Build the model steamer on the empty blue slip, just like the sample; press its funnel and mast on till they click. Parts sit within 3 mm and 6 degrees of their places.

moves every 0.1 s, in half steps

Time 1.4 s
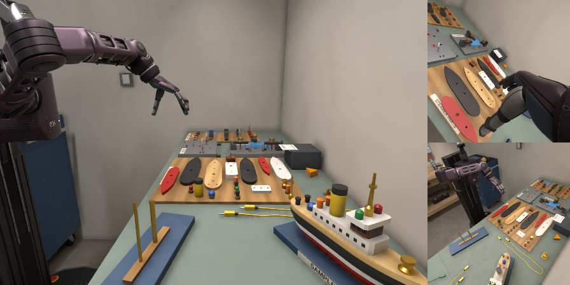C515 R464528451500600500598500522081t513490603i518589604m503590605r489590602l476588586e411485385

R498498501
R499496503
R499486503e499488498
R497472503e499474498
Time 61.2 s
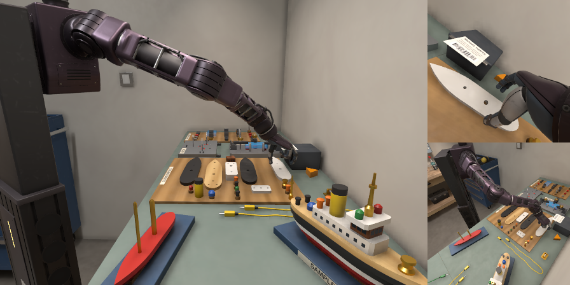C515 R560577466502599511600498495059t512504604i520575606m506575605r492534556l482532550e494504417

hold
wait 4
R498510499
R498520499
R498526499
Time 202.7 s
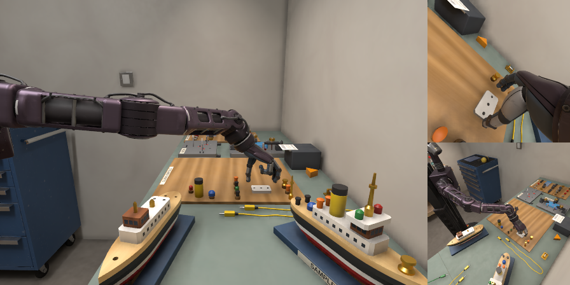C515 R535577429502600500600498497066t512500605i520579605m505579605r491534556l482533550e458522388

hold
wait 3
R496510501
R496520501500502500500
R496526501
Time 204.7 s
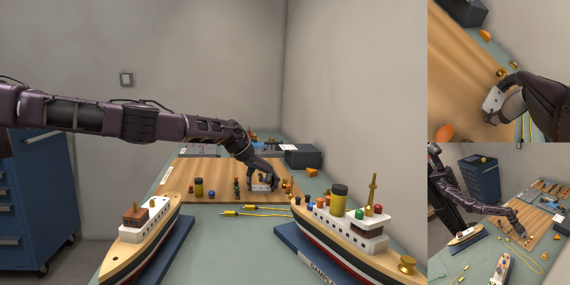C515 R535584429501600500600499497053t513507605i520573605m505573605r491534551l482534546e457526391

R498476499t500517498i500490500m500490499r500500498l500500498
R496460501t500518498i500490500r500500498
R494452498
R490442491r500501498l500501498
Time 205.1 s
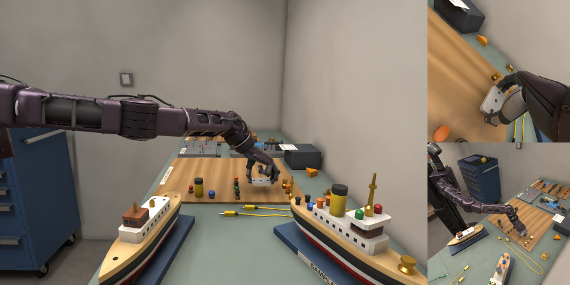C515 R535577429501600500600499496053t512507605i520572606m505572605r492534549l482534545e458523388

R484426477500502500500
R472422459
R462434439500504500500
R453452424500504500500t502519498r500501499l500501499
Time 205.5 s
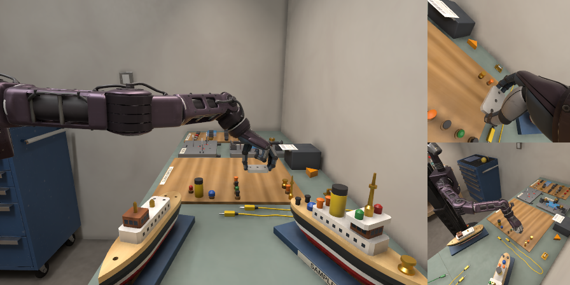C515 R530563420502600500600498494053t512507605i520572606m505572605r492535548l482534543e458517374

R449466418500506500500e482478397
R449476417500506500500
R447480416499506502500
R447482416499504502500
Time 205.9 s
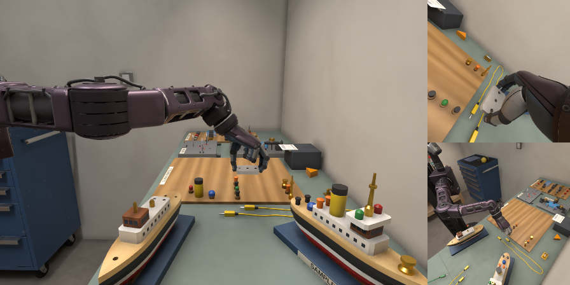C515 R520558403502600500600498491053t513507605i520572606m505572605r492536547l481535542e453513354

R447482416499506502500
R447482416
R447482416499506502500
R449482418
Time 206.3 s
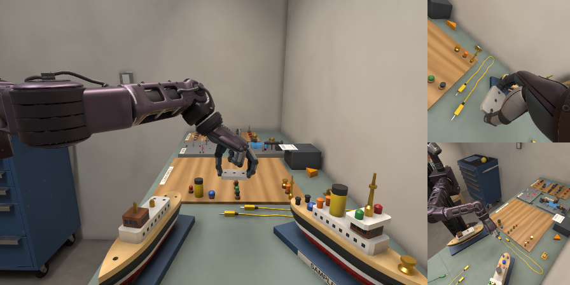C515 R510555386502600500599498487053t513507605i520572606m505572605r492536547l481535542e444512338

R451482419499506502500
R451482417499506502500
R449480416500506500500e432474439
R449480416500506500500e429454444
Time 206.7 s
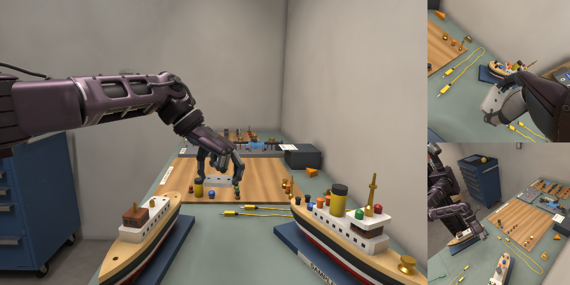C515 R500551369502600500599498483053t513507605i520572606m505572605r492536547l481535542e431510324

R449480418e425438451
R449480418499504502500
R450480421500506500500
R451480419500506500500
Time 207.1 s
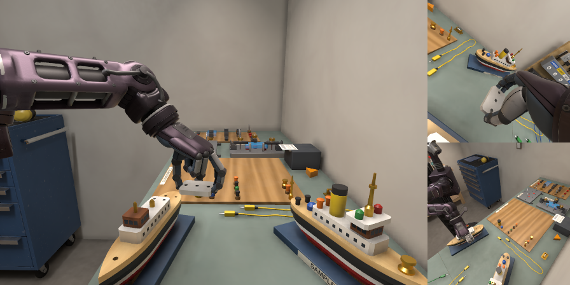C515 R490547353502600500598498480053t513507605i520572606m505572605r492536547l481535542e416500315

R451480419500506500500
R451480419499504502500e420494473
R452482421499504502500e424508476
R457484431499504502500e434508483
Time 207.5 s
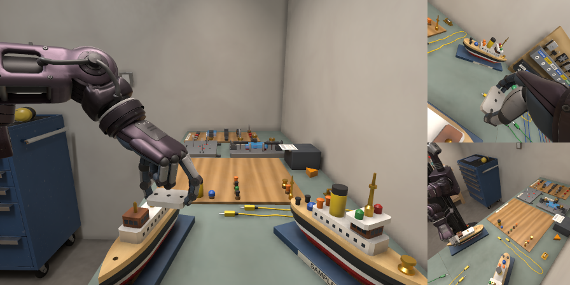C515 R480544336502600500597498477053t513507605i520572606m505572605r492536547l481535542e399498309

R467488449500504500500e451504490
R480492469
hold
hold
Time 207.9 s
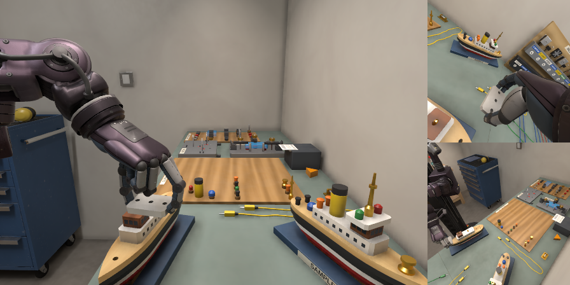C515 R477542330502600500597498475053t513507605i520572606m505572605r492536547l481535542e391499307

hold
hold
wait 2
R502500507
hold
